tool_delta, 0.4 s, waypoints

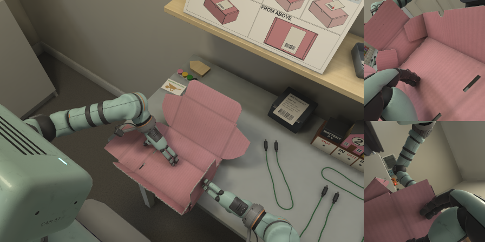R 88 759 268, -41 66 63, -67 -69 28, 45, tips 13 13 105, 18 69 106, 4 72 105. L -73 847 427, 0 100 -3, -81 2 59, 81, tips 13 22 97, 18 -100 97, 4 -101 98. Base. Camera 1653, 0 83 55, 100 0 0

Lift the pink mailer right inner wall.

R499499500500500500525t500487500i500514499m500509501 L502500506497501500500t500500500i500499500m500503503 B500500500
